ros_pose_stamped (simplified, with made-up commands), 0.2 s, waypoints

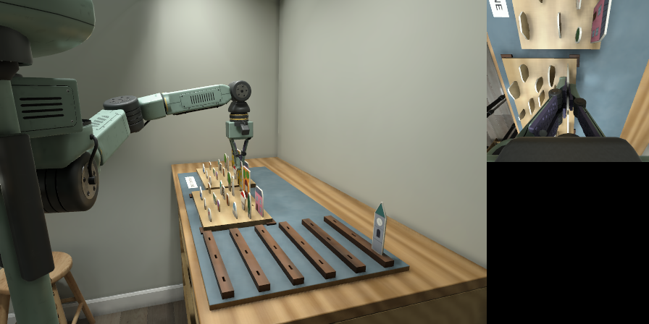R 817 -29 125, 0 0 -100, 71 -70 0, 2. Base. Camera -54 -545 369, 84 49 -23, 50 -87 -1
pose: {position: {x: 0.8165, y: -0.0289, z: 0.1251}, orientation: {x: 0.923, y: 0.384, z: 0.001, w: 0.001}}
gripper: {position: 0.0018}
base: {forward: 0.0000, left: 0.0000, turn_left: 0.000}

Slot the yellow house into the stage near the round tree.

pose: {position: {x: 0.8165, y: -0.0289, z: 0.1209}, orientation: {x: 0.923, y: 0.384, z: 0.001, w: 0.001}}
gripper: {position: 0.0000}
